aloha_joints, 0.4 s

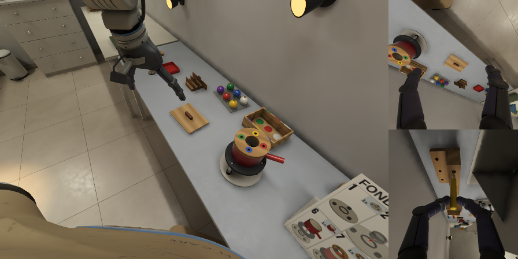R joints 90 79 -116 71 -40 35 -45, 399 -534 962, 38 42 -82, -74 67 0, 9, tips 0 -13 145, 0 13 146. L joints 140 32 -116 117 -71 24 83, 390 240 1193, 25 1 -97, -3 100 0, 126, tips 0 74 146, 0 -74 147. Torso joints 599. Base. Camera 88 23 1464, 60 21 -77, 33 -94 0
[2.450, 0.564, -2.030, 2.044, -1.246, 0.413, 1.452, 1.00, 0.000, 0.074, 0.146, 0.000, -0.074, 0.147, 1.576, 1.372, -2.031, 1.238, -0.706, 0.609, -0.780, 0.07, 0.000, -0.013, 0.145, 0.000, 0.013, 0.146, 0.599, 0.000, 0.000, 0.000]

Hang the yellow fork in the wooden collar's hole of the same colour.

[2.449, 0.563, -2.030, 2.043, -1.246, 0.412, 1.451, 1.00, 0.000, 0.075, 0.146, 0.000, -0.074, 0.147, 1.859, 1.401, -1.954, 1.237, -1.128, 0.590, -0.912, 0.00, 0.000, -0.001, 0.140, 0.000, -0.005, 0.138, 0.599, 0.000, 0.000, 0.000]
